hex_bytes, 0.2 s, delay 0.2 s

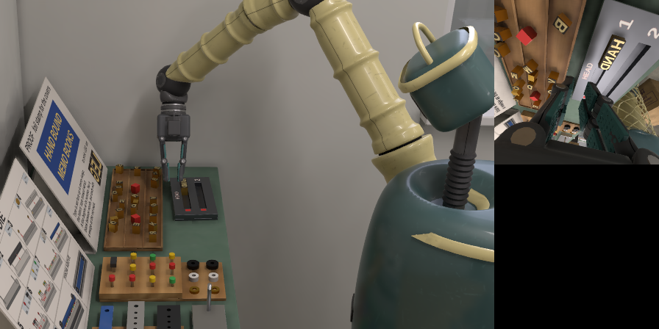R -132 918 1826, 5 88 -47, 99 0 11, 20. Base. Camera 997, 2 43 90, 100 -5 0

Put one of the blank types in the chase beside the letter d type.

72C6818C9848800871D1E800800800
